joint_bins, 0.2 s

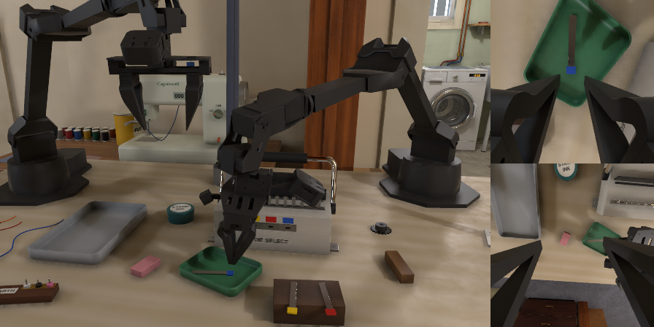R joints 53 27 52 1 103 54, 342 -85 224, -3 -1 -100, 1 100 -1, 66. L joints 49 47 51 5 77 135, 424 29 40, -2 -11 -99, -100 5 1, 26. Camera 955 60 349, -95 -3 -30, -3 100 -1

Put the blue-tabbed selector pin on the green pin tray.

128 128 128 128 128 128 255 128 120 121 128 142 128 100
